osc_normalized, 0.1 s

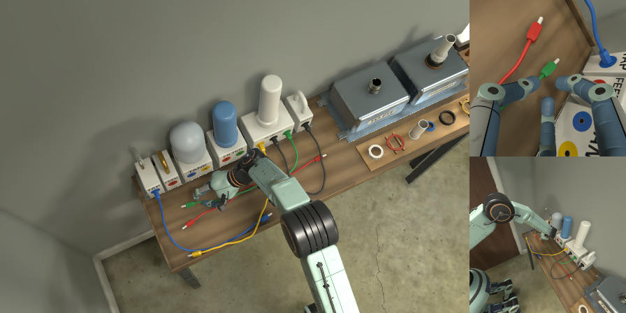R 576 136 51, 14 68 -72, 92 18 35, 22, tips 0 -19 147, 17 10 147, -17 10 146. Base. Camera 173 210 1414, 33 -16 -93, -44 -90 -1

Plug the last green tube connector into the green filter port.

[0.000, 0.000, 0.000, 0.000, 0.000, 0.000, 0.68, 0.000, 0.000, 0.000, 0.000, 0.000, 0.000, 0.000, 0.000, 0.000, 0.000, 0.000, 0.000]
